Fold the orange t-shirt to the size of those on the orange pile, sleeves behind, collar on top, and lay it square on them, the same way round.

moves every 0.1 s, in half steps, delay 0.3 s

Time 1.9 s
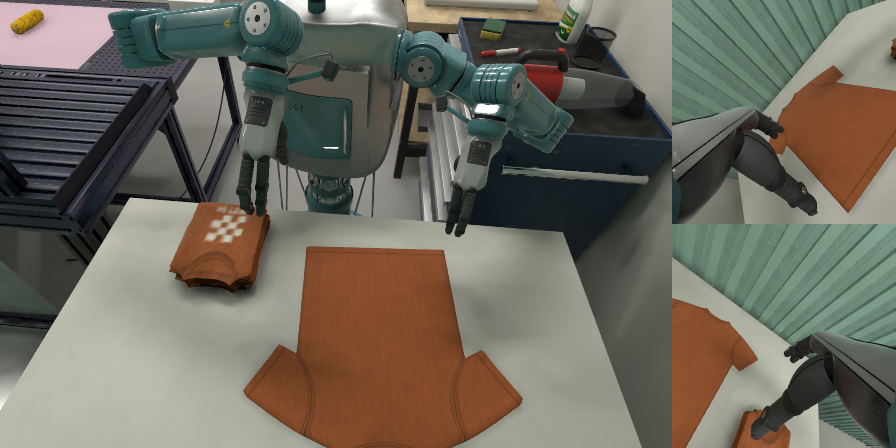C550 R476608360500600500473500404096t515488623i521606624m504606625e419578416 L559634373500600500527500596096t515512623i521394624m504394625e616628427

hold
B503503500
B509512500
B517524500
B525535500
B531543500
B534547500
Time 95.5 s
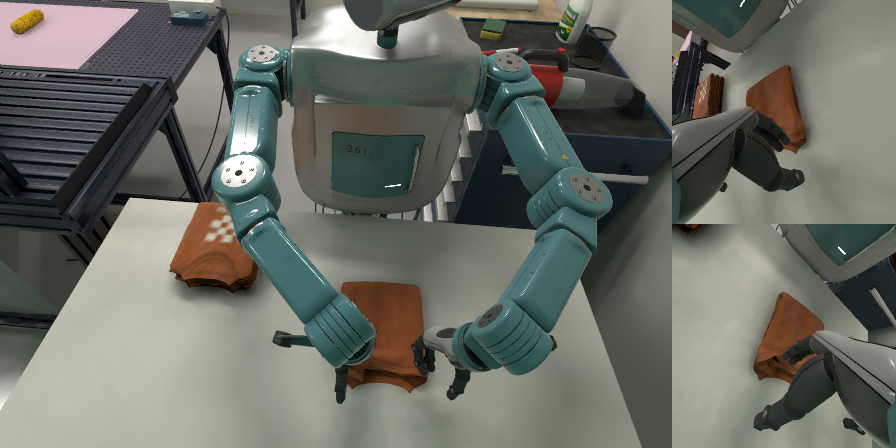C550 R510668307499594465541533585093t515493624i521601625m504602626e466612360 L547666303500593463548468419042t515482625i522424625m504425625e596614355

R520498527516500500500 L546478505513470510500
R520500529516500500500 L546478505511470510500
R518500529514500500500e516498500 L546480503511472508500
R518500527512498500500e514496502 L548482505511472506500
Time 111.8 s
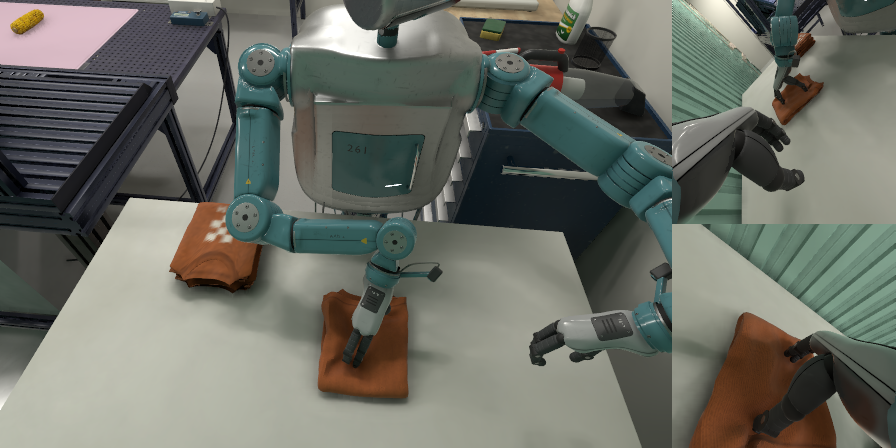C550 R518684329499600499449499414096t516492623i521606624m504606625e462646372 L590651307499600497600501496042t515482625i522424625m504425625e632613371

L455508465489468504500
L452508467491468505500
L452508467491468505500
L453508465489470504500
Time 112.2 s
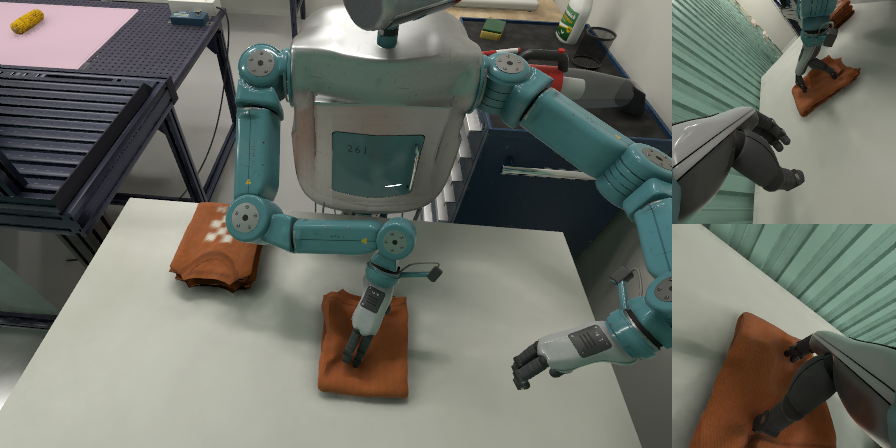C550 R518684329499600499449499414096t516492623i521606624m504606625e462646372 L581653300498600491598504519042t515482625i522424625m504425625e632614371

Rt501500500 L458508470490472502500
L463506474491476503500
L473504480493482503500
L484502485496490501500
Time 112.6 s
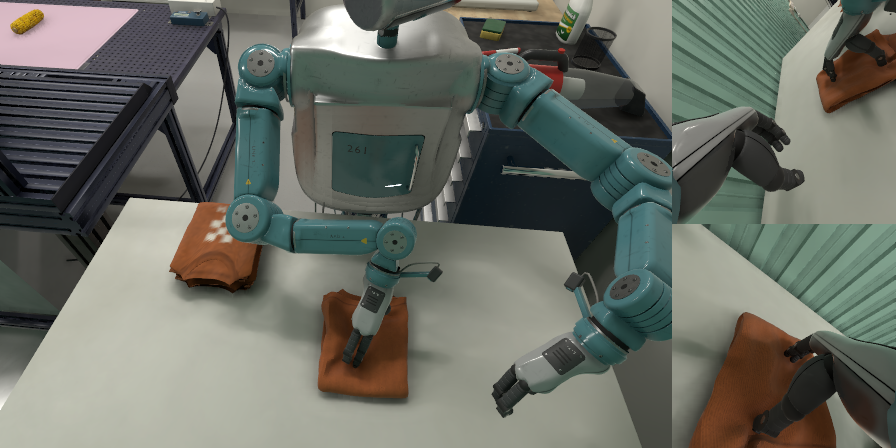C550 R518684329499600499449499414096t516492623i521606624m504606625e462646372 L571655292498599484591509540042t515482625i522424625m504425625e629615369

L493502493498496500500
hold
Rm499497500
L500500500
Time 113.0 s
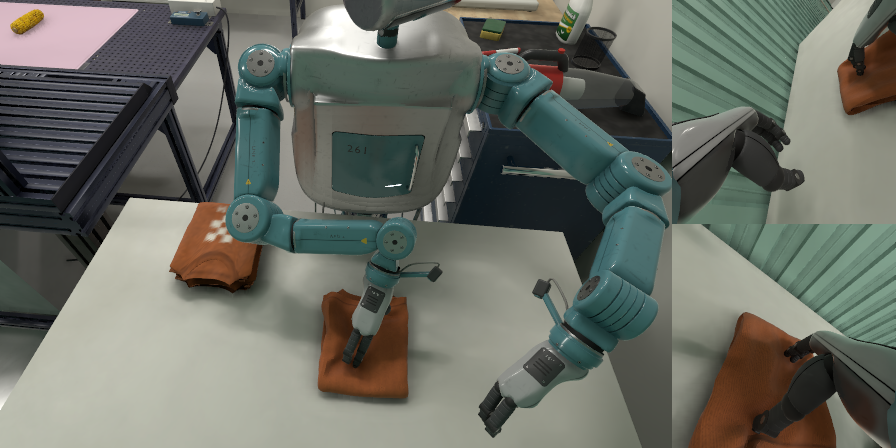C550 R518684329499600499449499414096t516492622i521606624m504606625e462646372 L565656288499598479585512552042t515482625i522424625m504425625e627616367

hold
hold
Rm499498501
hold
hold
hold
Rt500500501
Rm500498501
Rt500501500
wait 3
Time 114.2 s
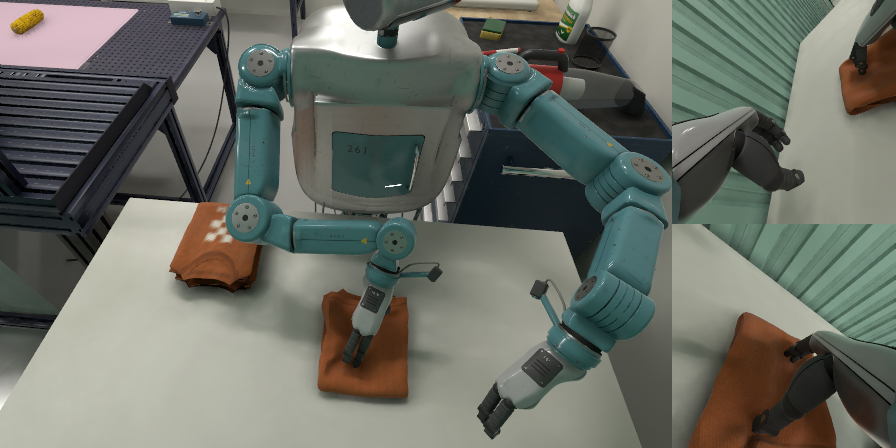C550 R518684329499600499449499414096t516492623i521606624m504606625e462646372 L565656288499598479585512552042t515482625i522424625m504425625e627616367

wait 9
Rm499498500
Le498512502
Le490532501
Le486546502
Le482550501
Rm500498501 Le477550503
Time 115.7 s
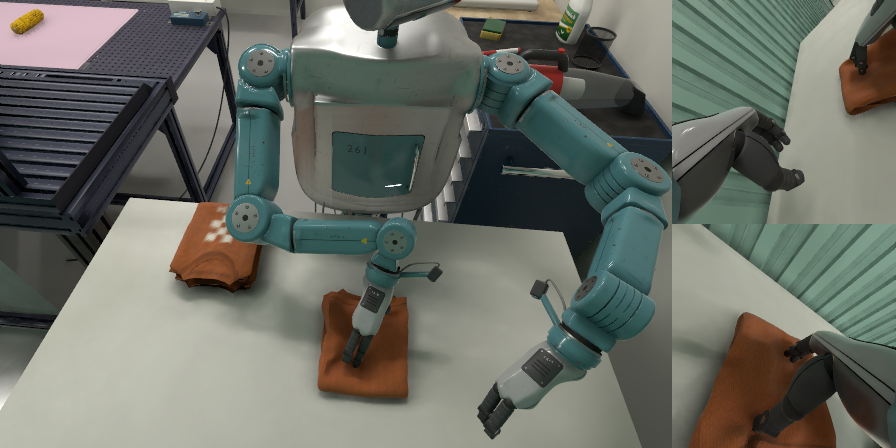C550 R518684329499600499449499414096t516492623i521606624m504606625e462646372 L565656288499598479585512552042t515482625i522424625m504425625e626616367

Le471550502
Le467548501
Le464548501
Le457544502
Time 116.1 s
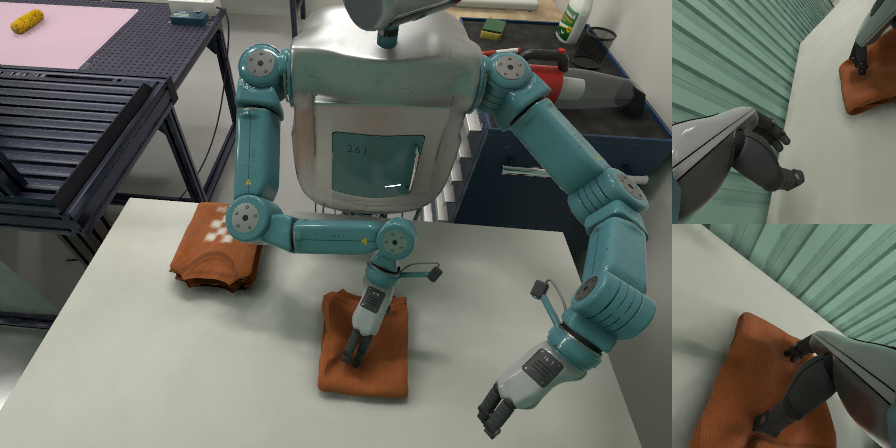C550 R518684329499600499449499414096t516492623i521606624m504606625e462646372 L565656288499598479585512552042t515482625i522424625m504425625e623626368

Le453542501
Le449538501
Le447536500
Le443530500
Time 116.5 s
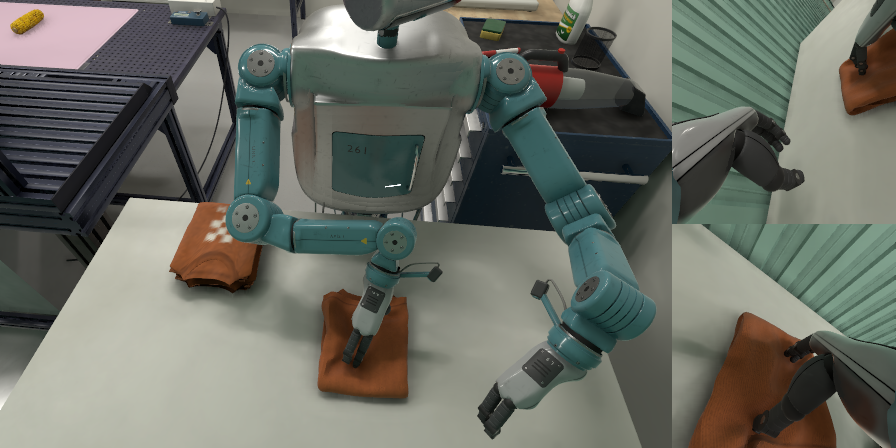C550 R518684329499600499449499414096t516492623i521606624m504606625e462646372 L565656288499598479585512552042t515482625i522424625m504425625e615636368

Le441526499
Le456516499
hold
hold
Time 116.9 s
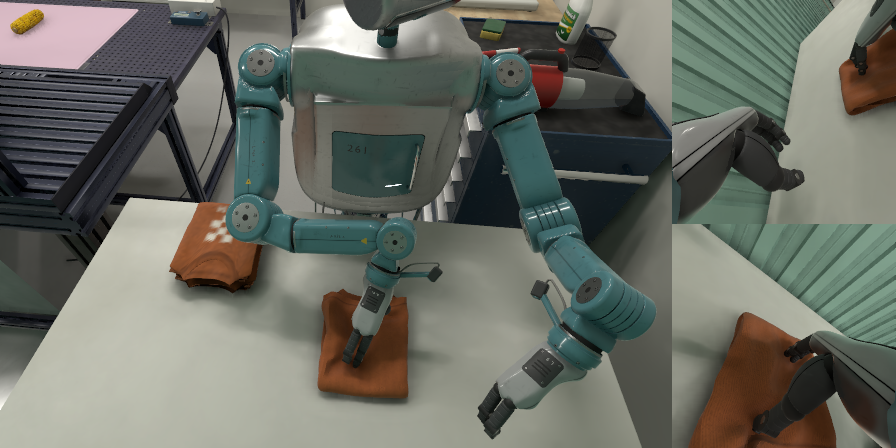C550 R518684329499600499449499414096t516492623i521606624m504606625e462646372 L565656288499598479585512552042t515482625i522424625m504425625e604644368

hold
hold
hold
hold
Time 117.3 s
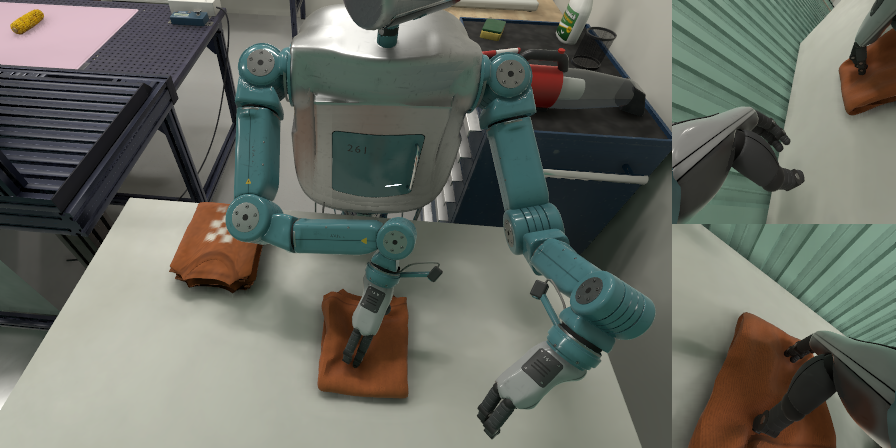C550 R518684329499600499449499414096t516492623i521606624m504606625e462646372 L565656288499598479585512552042t515482625i522424625m504425625e598646368

hold
hold
hold
hold
L500502500
hold
hold
hold
Rm499498500
hold
hold
hold
hold
hold
hold
Rm500498501
hold
hold
hold
hold
hold
Rm499498501
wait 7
B499500500
B497499500
Rm500498501 B496498500
B495498500
B494498500
B493497500
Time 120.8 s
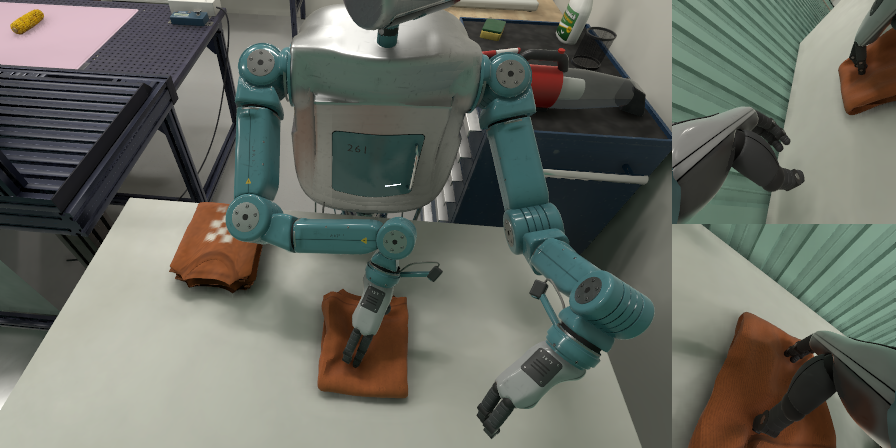C550 R518684329499600499449499414096t516492623i521606624m504607625e462646373 L565656288499598479585512552042t515482625i522424625m504425625e598646369

B492496500
B492496500
Rm499496500 B491497500
B491497500
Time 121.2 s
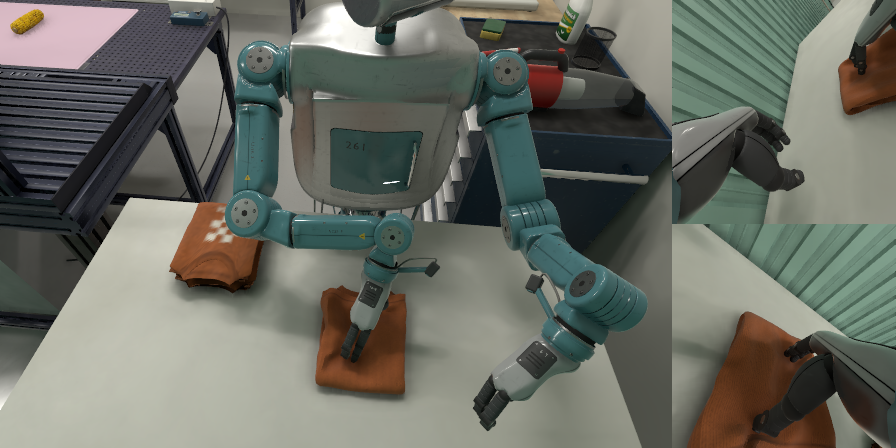C550 R517684332499600499449499414096t516493623i521606624m504608626e461646375 L564656291499598479585512552042t515482625i522424625m504425625e598646371

B490496500
B490496500
B490496500
B491496500
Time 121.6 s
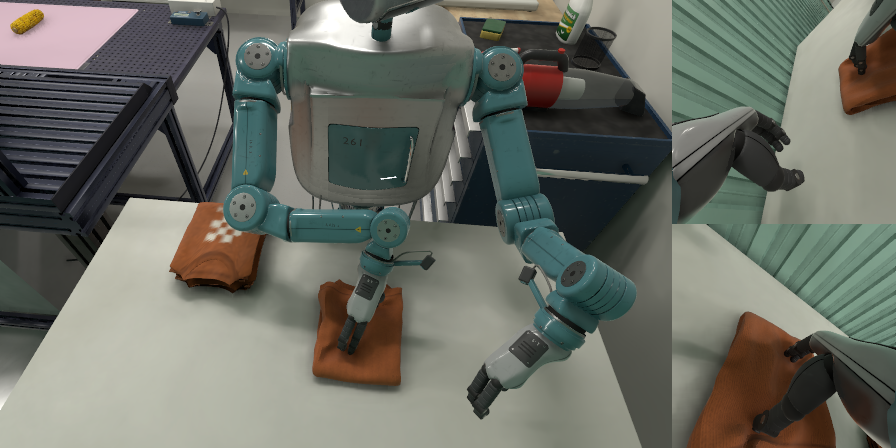C550 R516684336499600499449499414096t516493623i521606624m504607625e460646379 L563656295499598479585512552042t515482625i522424625m504425625e596646375

B492496500
B492497500
B493497500
B494497500
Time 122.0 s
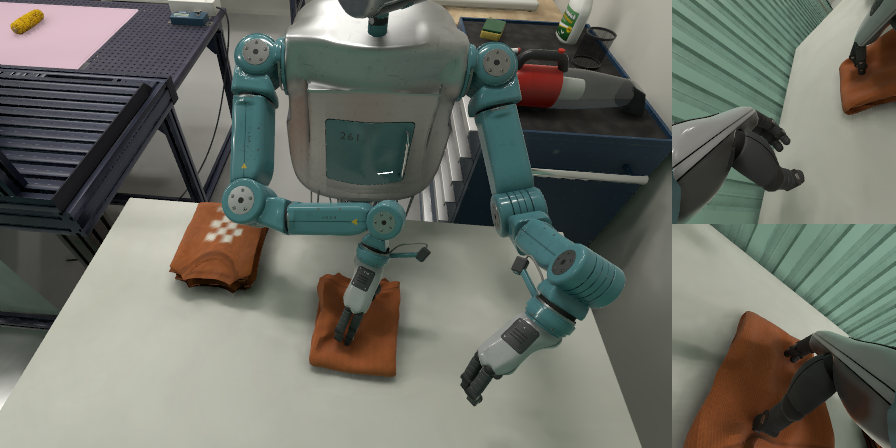C550 R515684340499600499449499414096t516493623i521606624m504606625e458646383 L561656299499598479585512552042t515482625i522424625m504425625e595646380

Rt500499500 B495498500
Rt499497500 B496499500
Rt499497500m500497501 B497499500
B498499500
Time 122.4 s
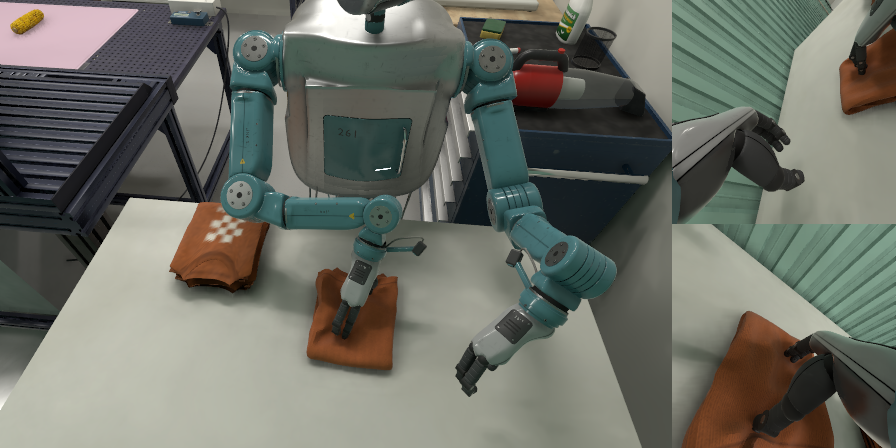C550 R513684343499600499449499414096t516493623i521606624m504606625e457646387 L560656302499598479585512552042t515482625i522424625m504425625e593646383

Rt500501500 B497499500
B491496500
Rt500503501 B480492500
B467486500
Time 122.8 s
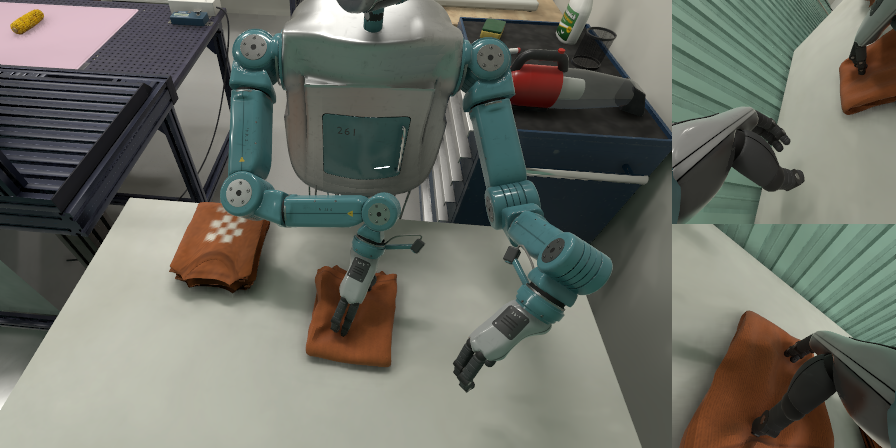C550 R513684345499600499449499414096t515490623i521606624m504606625e457646388 L559656304499598479585512552042t515482625i522424625m504425625e593646384

B456482501
B448479501
B444477500
Rt500500499m499497501 B444477500
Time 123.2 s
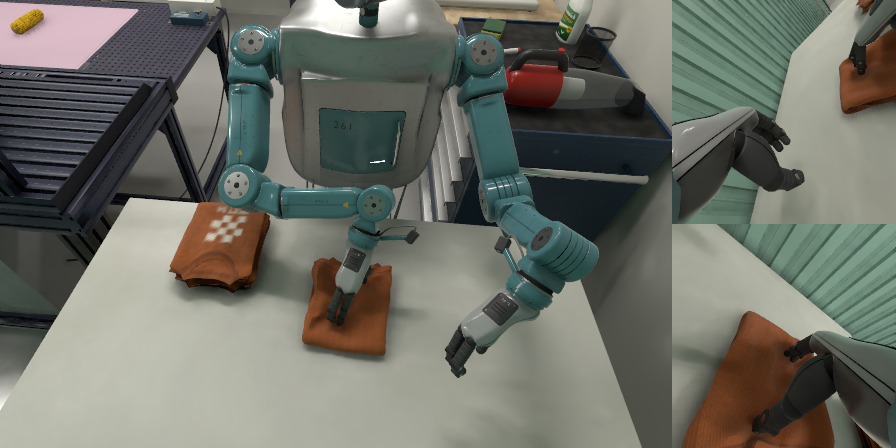C550 R510684353498600499449499414096t516492623i521606624m504607625e454646396 L557656311499598479585512552042t515482625i522424625m504425625e590646392

B448479500
B454481500
Rt500498501m499497501 B463485500
Rt499496501 B474489500
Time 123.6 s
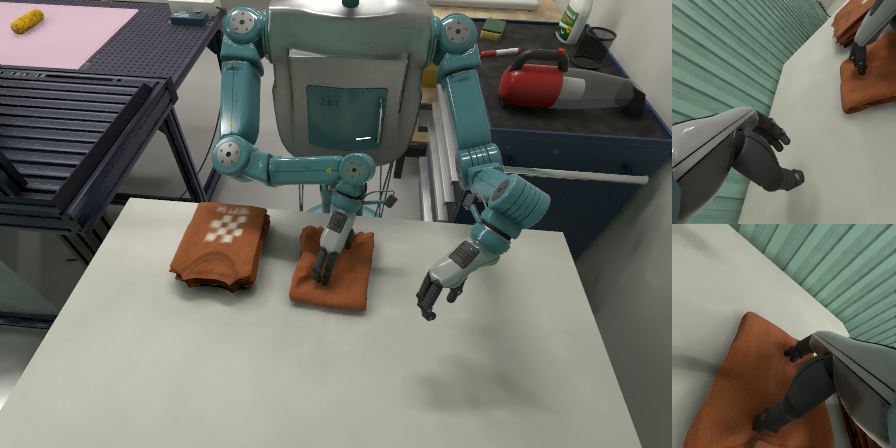C550 R501684377499600499449499414096t516493624i521606624m504606625e445646420 L548656336499598479585512552042t515482625i522424625m504425625e581646416

B487495500
Rt499497499
hold
hold
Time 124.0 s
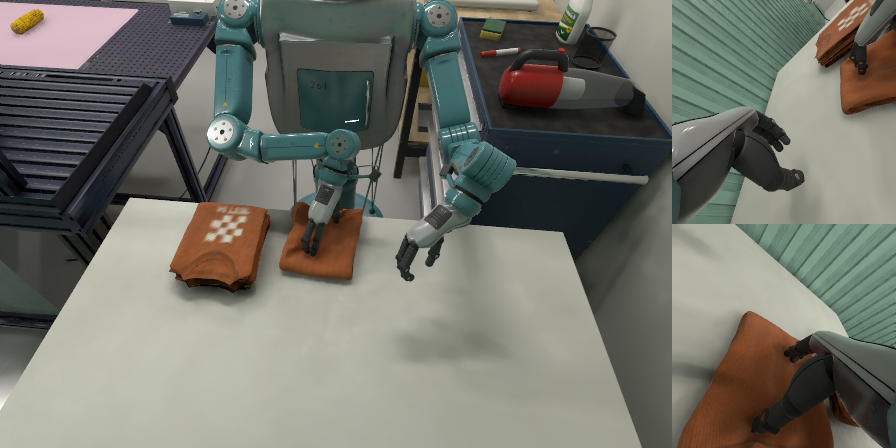C550 R495683395499600499449499414096t516490624i521606624m504606626e439646437 L542655353499598479585512552042t515482625i522424625m504425625e575646434

hold
Rm501499501
hold
Rm502500500
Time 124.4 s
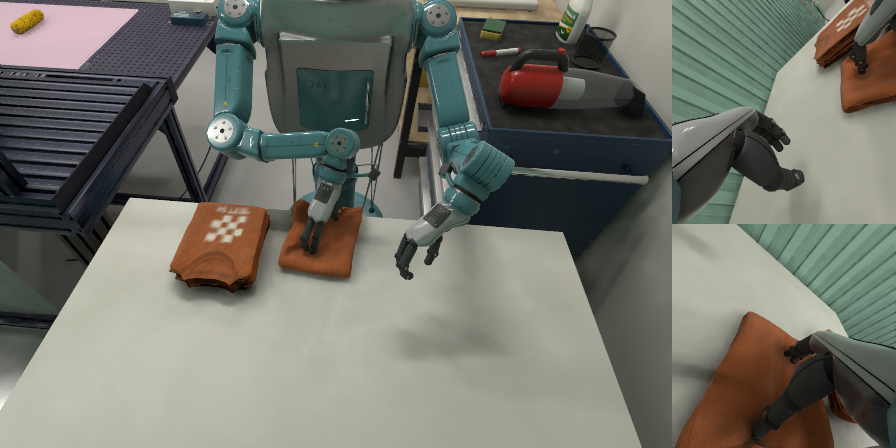C550 R495684395498600499449499414096t515487623i521606624m502605626e439646438 L542656354499598479585512552042t515482625i522424625m504425625e575646434

hold
Rm502500500
hold
R500500500500500500500
Rm502500500
hold
R500502502
R501502504
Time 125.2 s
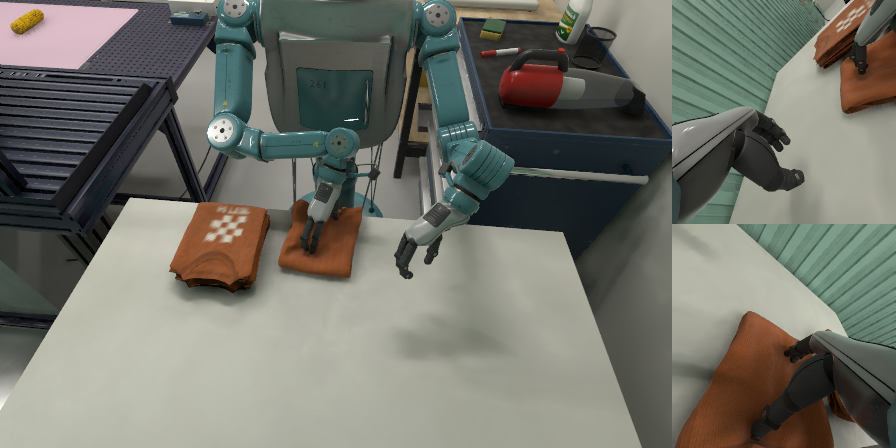C550 R495683395498600499449498414096t515487623i521606624m504606625e439646438 L542656354499598479585512552042t515482625i522424625m504425625e575646434

R501502506
R501502508
R501502508m499499500
R503502509502502500500
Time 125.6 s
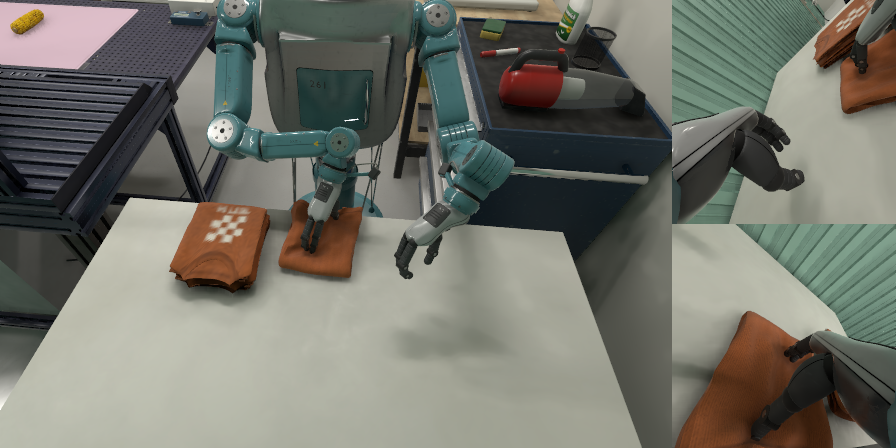C550 R495683396498600499449498414096t515487623i521606624m505607625e439646438 L542656354499598479585512552042t515482625i522424625m504425625e575646434

R502502510m499499501
R501500510504502499500m499499501
R501498508508500499500
R501498508508500499500e499488492
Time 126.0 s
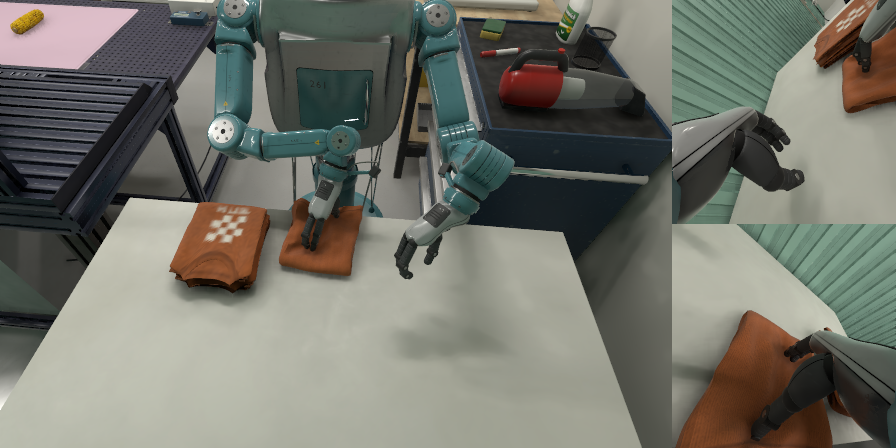C550 R495683397498600499448498414096t515487623i521606624m505607625e439646438 L542656354499598479585512552042t515482625i522424625m504425625e575646434

R501498508508502499500m499497500e496478485
R501498508508502499500e496478487
R501498508510502498500e498484490
R501498508509502497500e497486491
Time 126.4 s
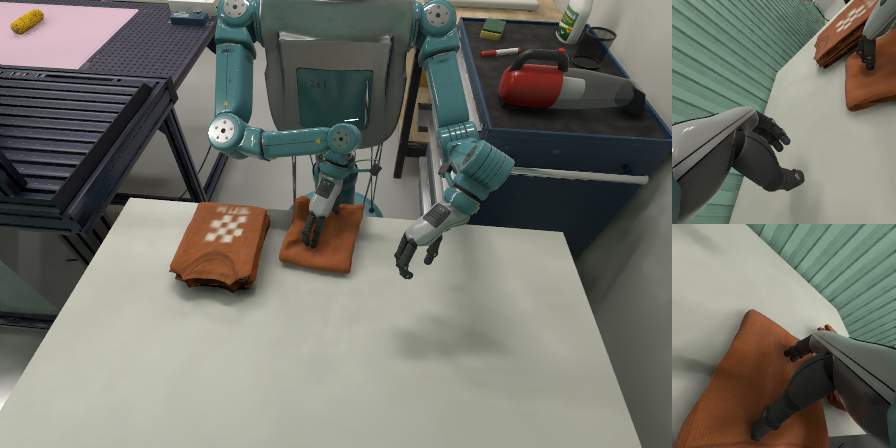C550 R495683399498600503448502415096t515487623i521606624m504608625e440646438 L542656354499598479585512552042t515482625i522424625m504425625e575646434

R501498506508500499500e499488492
R501498506508500499500m500498501e501488494
R501498506e501492496
R501500504504500499500e499490496
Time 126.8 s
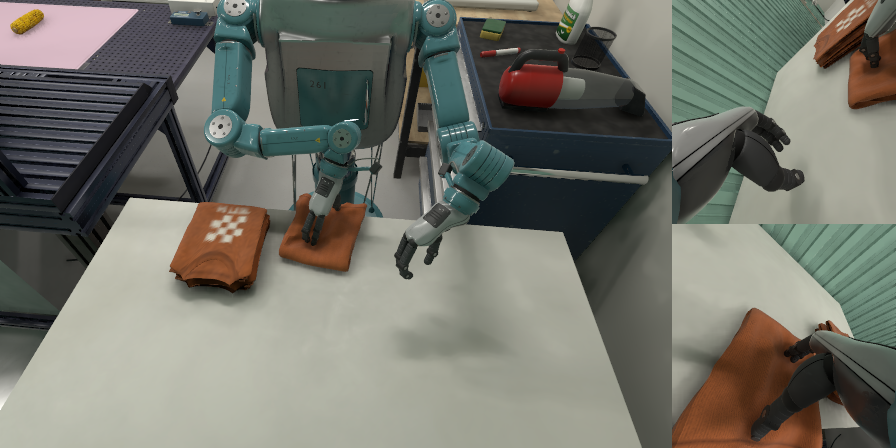C550 R496682401499600509447507416096t515487623i521606624m504606625e439642436 L542656354499598479585512552042t515482625i522424625m504425625e575646434

Re499490494
hold
hold
hold
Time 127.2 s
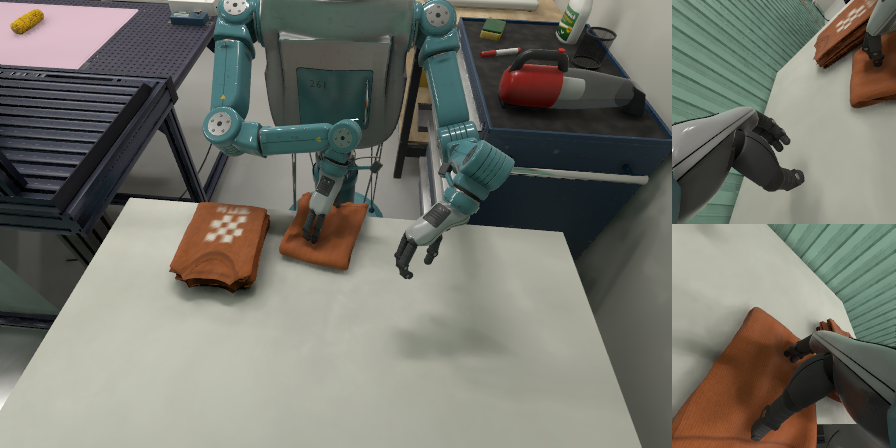C550 R496682402499599513447510416096t515487623i521606624m504606626e439640434 L542656354499598479585512552042t515482625i522424625m504425625e575646434

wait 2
R502502502502498500500e497490495
R503502505500494500500e495484493
R503502505500492498500m501499500e493486493
R503502507502492498500e493488495
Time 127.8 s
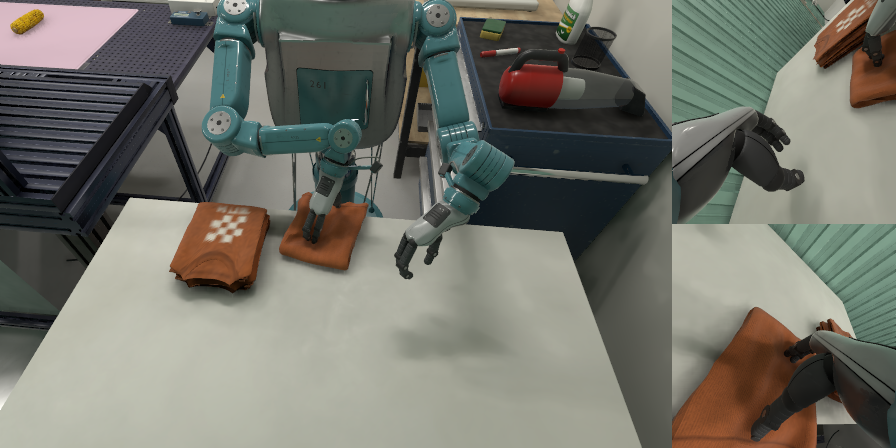C550 R496682402499599513447510416096t515487623i521606624m504606626e439639434 L542656354499598479585512552042t515482625i522424625m504425625e575646434

R503502507502492498500
R505502505500490500500e493486495
R503502505500490500500e493482493
R501502504e493482493
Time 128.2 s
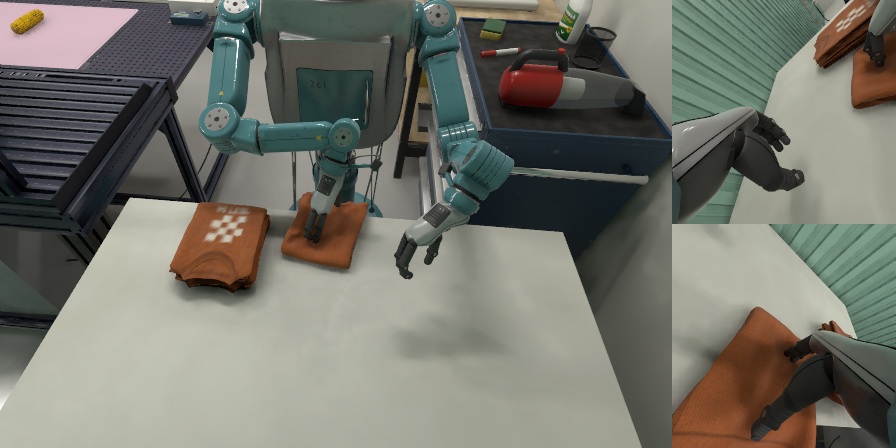C550 R496682403499599513451511413096t515487623i521606624m504606625e438636432 L542656354499598479585512552042t515482625i522424625m504425625e575646434

R502500502502496498500e495486495
Re496492497
hold
hold
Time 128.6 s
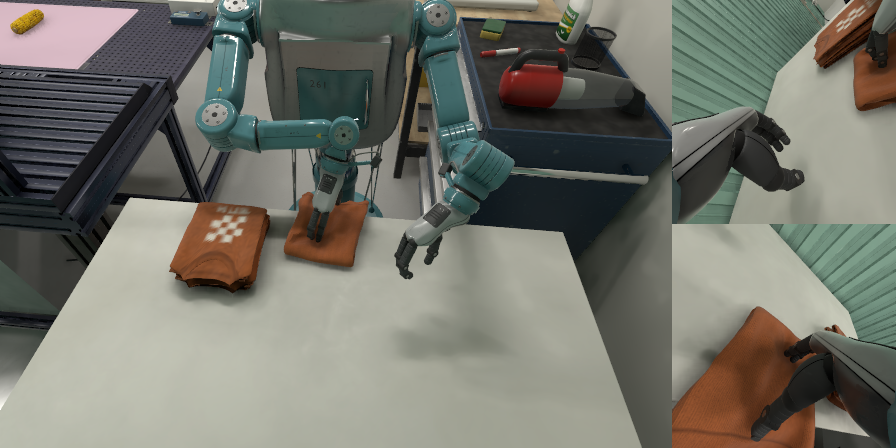C550 R497682404498599512456510411096t515487623i521606624m504606625e437632431 L542656354499598479585512552042t515482625i522424625m504425625e575646434

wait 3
R502498500t500506502i500497501m500496500
R502492500t500511502i500491501m500491500e499484494
R500482498i500489501m500488500e498468488
R499474496t501504500i500494500m500495500e498458486
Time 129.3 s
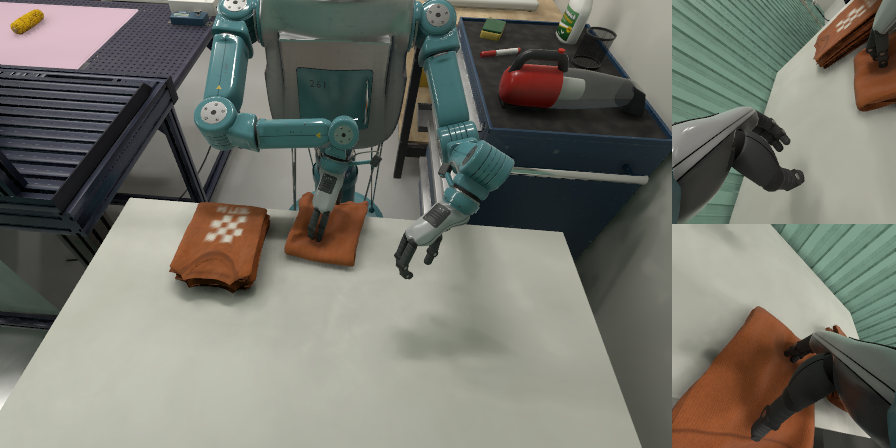C550 R497682404498599513457511410096t515487623i521606624m504606625e436631431 L542656354499598479585512552042t515482625i522424625m504425625e575646434

R499466494t500503500i500496500m500495500e498454486
R499464492498498500500t500501500i500499500m500499500e498450488
R497466491490496501500t500507501i500494501m500496500e494450489
R495468493482492501500t500499500i500499500m500499500e491460493
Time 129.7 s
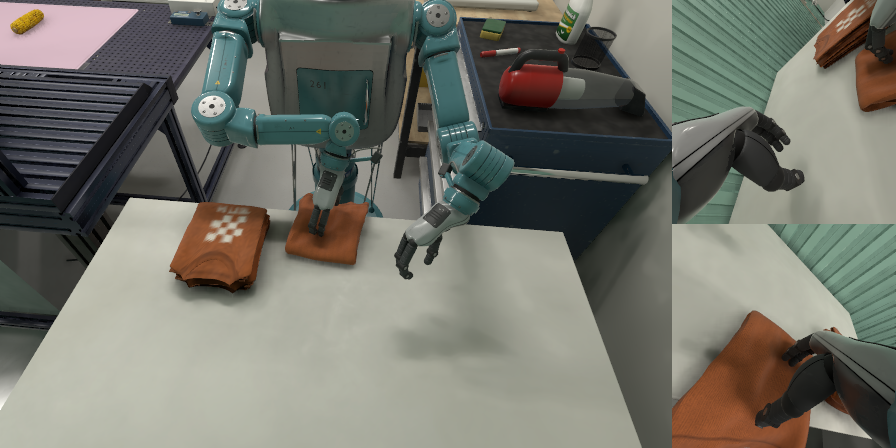C550 R497678404498599513457511410083t515498625i521595625m504596625e436626429 L542656354499598479585512552042t515482625i522424625m504425625e575646434

R491470491475490502500t500506500i500496500m500497500
R488472488471488502500t500498499i500502499m499500500
R484476485471488502500t500502500i500499500m500499500
R482478483471488502500t500497499i500503500m500501500
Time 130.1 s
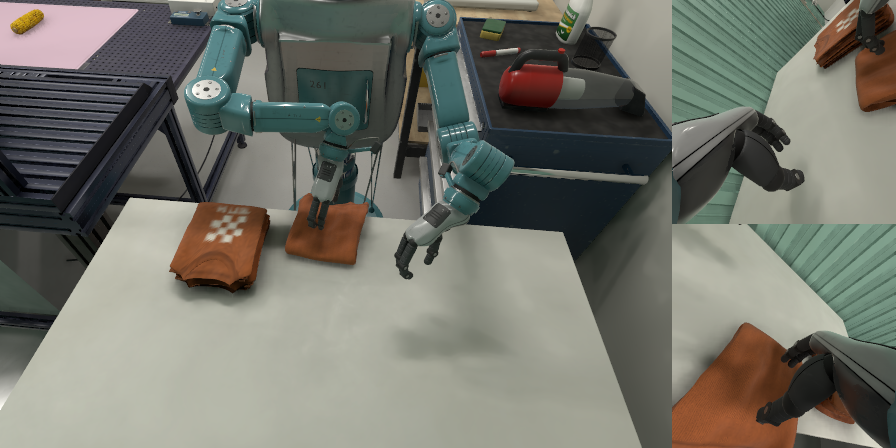C550 R497672403498600508459506409076t515501625i521592626m504594625e435616426 L542656354499598479585512552042t515482625i522424625m504425625e575646434

R479480481471488502500
R479482479471488502500
R479488481475490502500
R480492485479492503500
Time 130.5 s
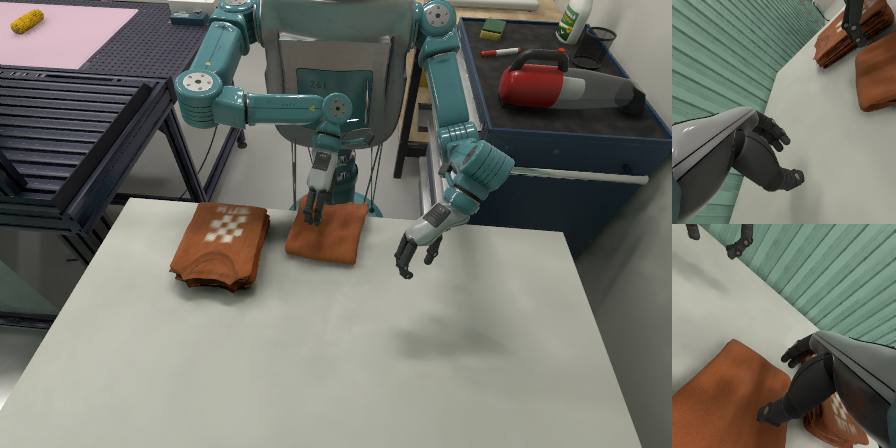C550 R494666399496599488467487406075t515502625i521592625m504592625e431613426 L542656354499598479585512552042t515482625i522424625m504425625e575646434

R484494487486494502500e483488504
R491498491492496501500
R495500495496498499500
hold
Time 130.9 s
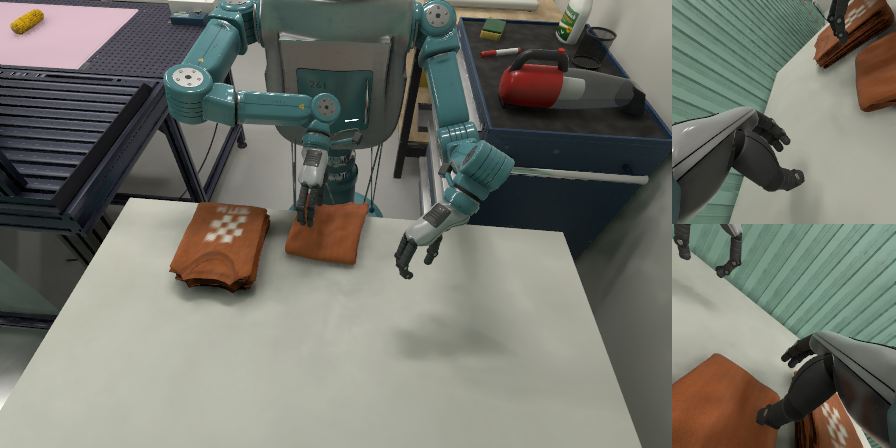C550 R490663394497595469475469408078t515500624i521593626m504593625e425611427 L542656354499598479585512552042t515482625i522424625m504425625e575646434

R500500500
hold
hold
B499496503
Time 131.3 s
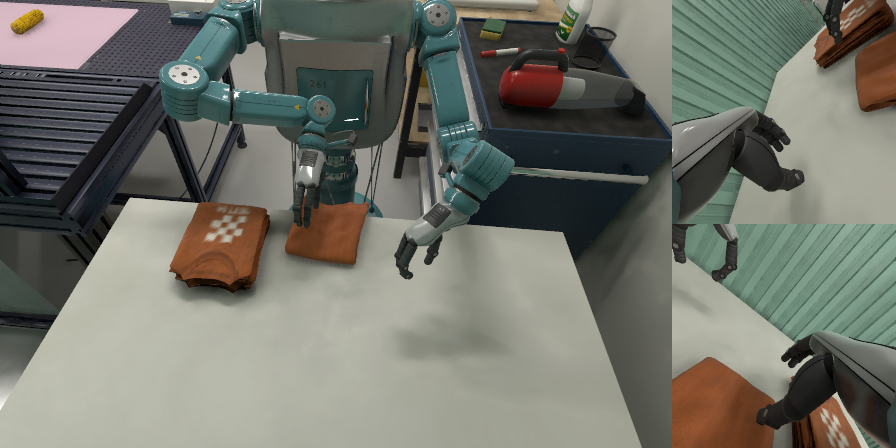C550 R488662393497593463477463410078t515500624i521593626m504593625e424610428 L542656354499598479585512552042t515482625i522424625m504425625e575646434

B494485511
B489470522
B485458530
B484454533
B485459529
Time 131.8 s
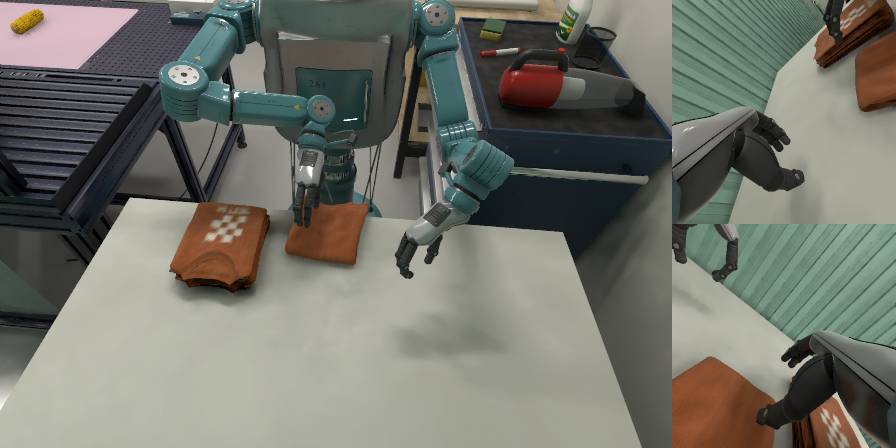C550 R488663393498593463479464409078t515500624i521593626m504593625e423610428 L542656355499598479584512553042t515482625i522424625m504425625e574646436

B490472521
B495488510
hold
hold
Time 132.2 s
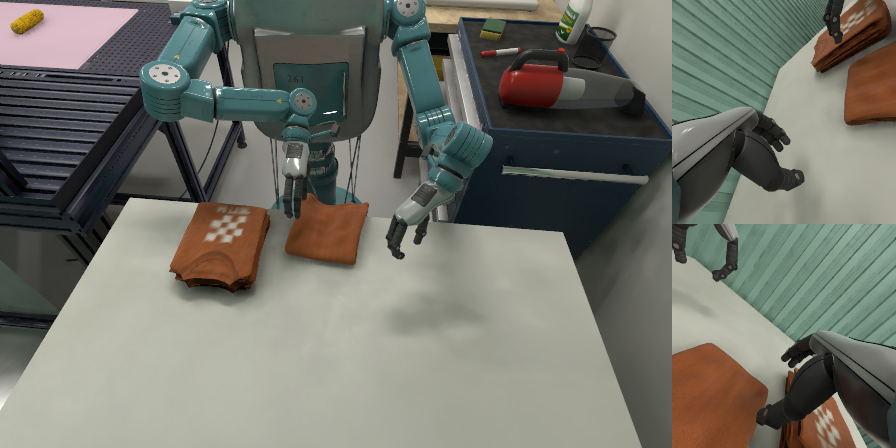C550 R480662400501593463487464408078t515500624i521593626m504593625e413610428 L538656367501598479579512561042t515482625i522424625m504425625e563646450

hold
hold
hold
hold
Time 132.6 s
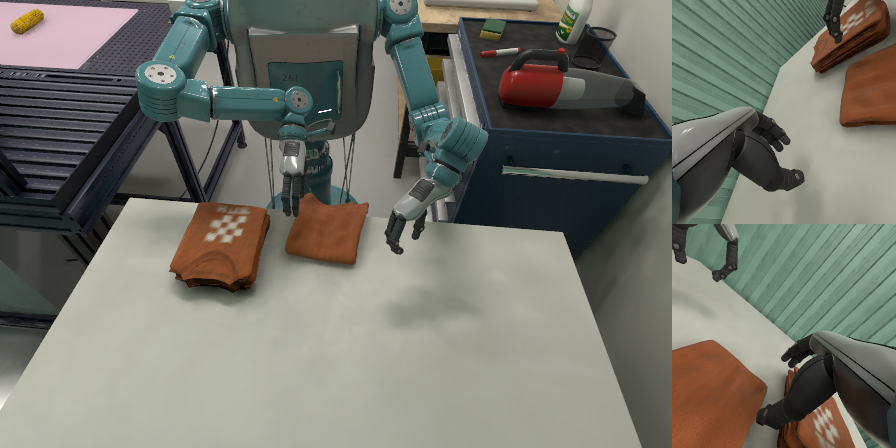C550 R480662401502593463489464408078t515500624i521593626m504593625e412610428 L538656369502598479578512562042t515482625i522424625m504425625e561646453

R500500502496498499500 L497500506496498501500t500505499i500496500m500495500
R497500504492498499500 L494500513491496505500t500510499i500490500m500490500
R495500507486496498500 L492504527485492508500t500515500i500485500m500485500
R494500511479494495500 L488504537478488511500t500514500i500486500m500487500
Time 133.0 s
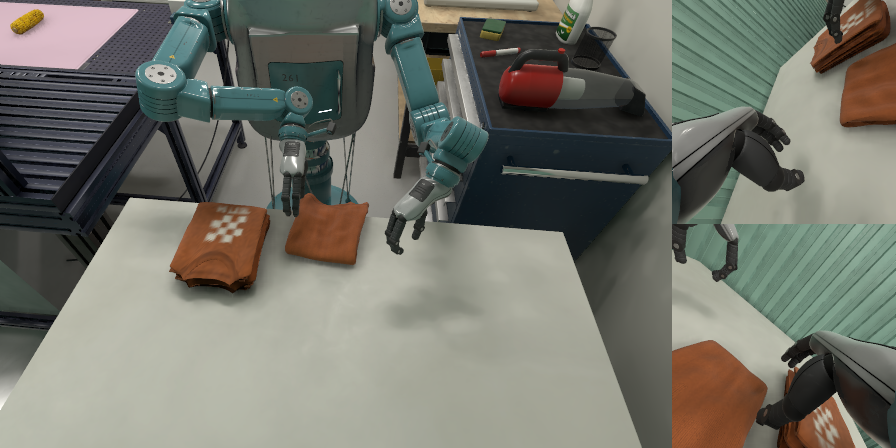C550 R480662401502593463489464408078t515500624i521593626m504593625e412610428 L538656369502598479578512562042t515482625i522424625m504425625e561646453

R494502515475494494500 L486506542474486512500
R491502517475494494500 L485506544474486512500m500496500
R493502517474492496500e506508501 L485508546474484514500
R493502517474492496500e510508499 L485508546474484514500e492556584
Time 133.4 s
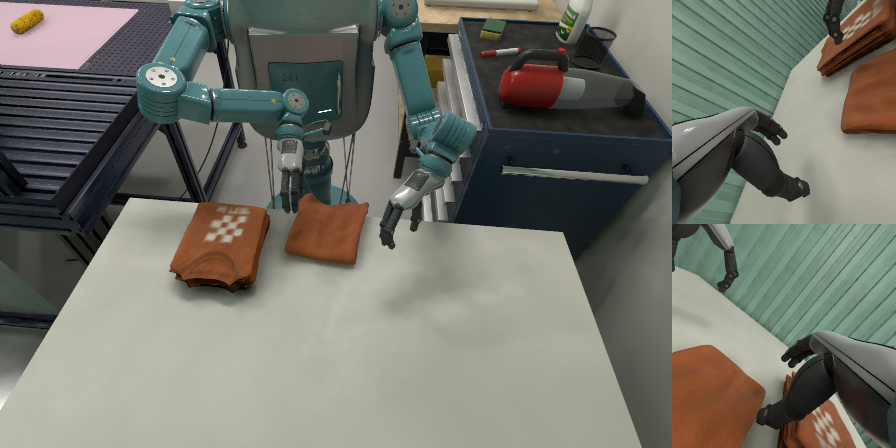C550 R479662402506588452491453412078t515500624i521594626m504593625e411611428 L536656374498594466572525565073t515497624i522408625m504409625e561655460

R493502519474494496500e512512500 L485508544474486512500e500546585
R493504519478494497500 L486510542476488511500e494540580
R496502514482496497500e502522502 L487508532480492509500
R497502508488498498500e495528505 L493504521487494506500
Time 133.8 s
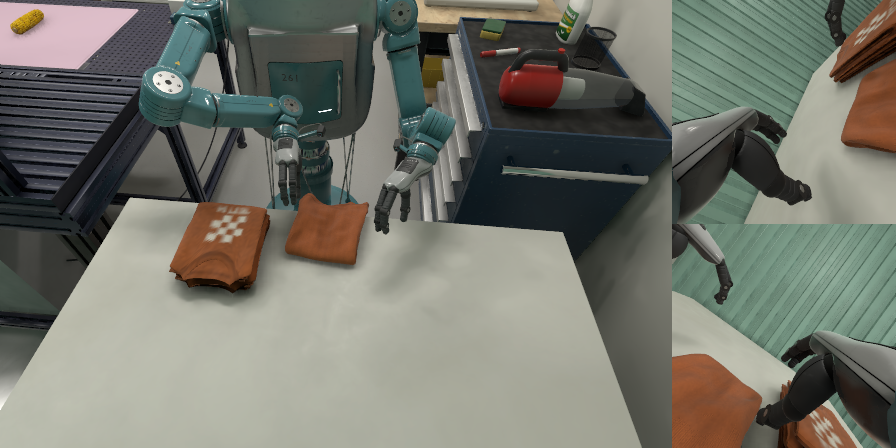C550 R477662405511577437493437422078t515500624i521594626m504593625e412613428 L532657383494585448561544566078t515500624i522406625m504407625e559668477

Re493520505 L497502510
hold
R500500500 L500500500500500500500
hold
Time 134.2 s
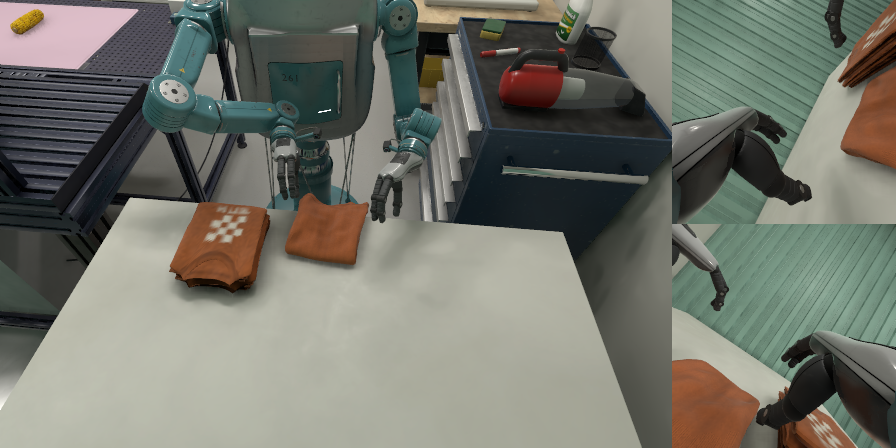C550 R477662408514569429494429430078t515500624i521594626m504593625e413617429 L530658389493578438554556563078t515500624i522406625m504407625e557674490

hold
R500502502498498500500e493512503 L498502502498498502500e505502507
R499502506494498497500e487528508 L497502506495498503500e508502517
R499502508490498497500e478544513 L496504516491496505500e505506531
R497500510488496498500e475552519 L493504521487494506500e499510546
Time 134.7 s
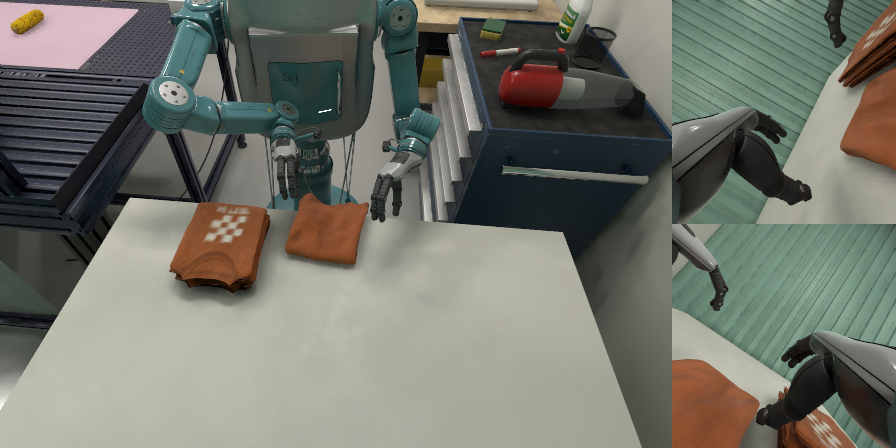C550 R477662408514569429494429430078t515500624i521594626m504593625e412618429 L530658389493577437554556563078t515500624i522406625m504407625e557674491

R496502516484496498500e477550519 L490510529483490508500e497514562
R495502519480494497500e483544520 L487510536480490511500e493512574
R495504521478494497500e485540518 L488510543480492513500e488510581
R495504523480492497500e485536518 L487510545479494517500e484506581
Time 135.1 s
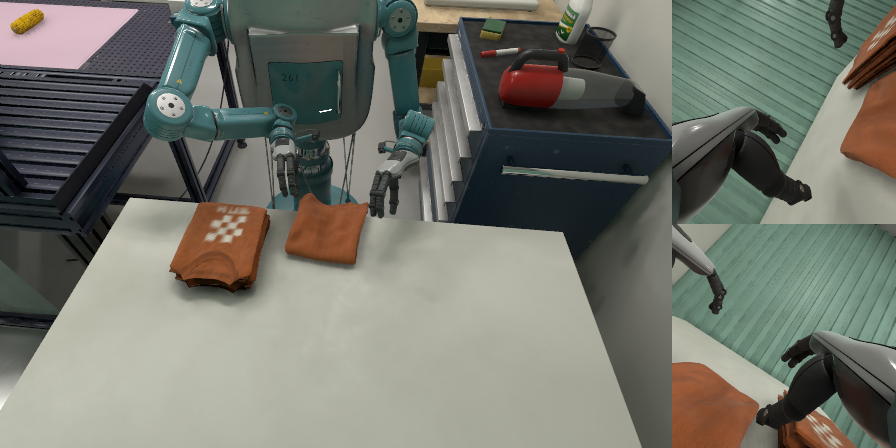C550 R476662409517564425495424435078t515500624i521594626m504593625e408626431 L529659392492572431549563560078t515500624i522406625m504407625e558676497

R494506527482492495500e485536520 L487512549483496520500
R493508531484492498500e487536520 L486514551485498520500
R495510536484494498500e489536523 L486514551485500520500
R496512538484494498500e490536525 L486516551485500520500
